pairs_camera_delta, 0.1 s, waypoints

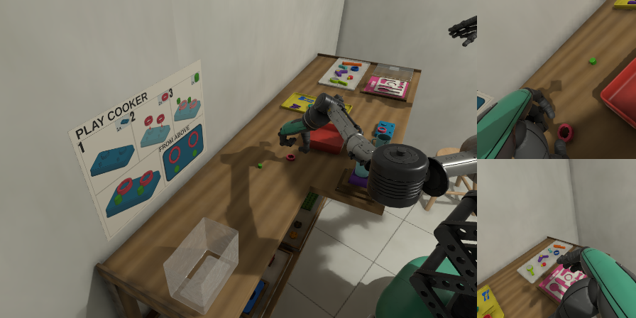R 770 -428 1150, -75 44 49, 9 -67 74, 96, tips 15 -12 123, 21 106 124, 4 106 125, -13 107 122, -28 104 102. L 178 -31 1069, 2 81 59, 77 36 -52, 21, tips 17 -22 107, 17 -72 108, 6 -43 74, -10 -40 66, -21 -39 59. Base. Camera 650, 0 -80 -60

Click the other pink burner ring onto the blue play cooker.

R: position x=+0 y=-1 z=+0 rotation rx=+0.0 ry=+0.0 rz=+0.0 | L: position x=+1 y=+6 z=+5 rotation rx=+0.0 ry=+0.0 rz=+0.2 grip=+1 thumb thumb_x=+0 thumb_y=+0 thumb_z=+0 middle middle_x=+0 middle_y=+0 middle_z=+0 ring ring_x=+0 ring_y=+0 ring_z=+0 little little_x=+0 little_y=+0 little_z=-1 | base forward=+0 left=+0 turn_left=+0.0
